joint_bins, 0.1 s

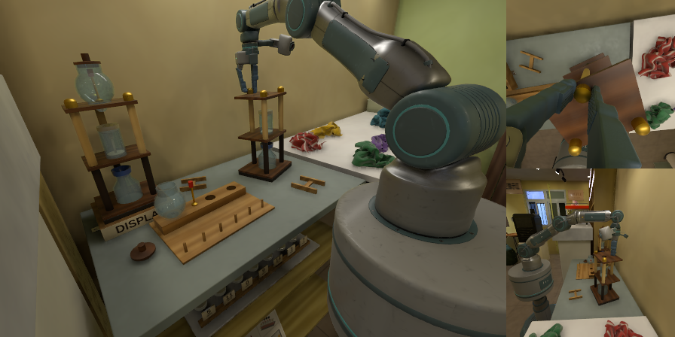R joints -7 52 37 -1 91 -170, 745 90 355, -1 -1 -100, -4 -100 1, 25. Torso joints 197. Base. Camera -227 411 453, 87 -27 -41, -32 -95 -6

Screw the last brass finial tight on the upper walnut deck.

128 127 129 129 128 152 59 128 128 128 128
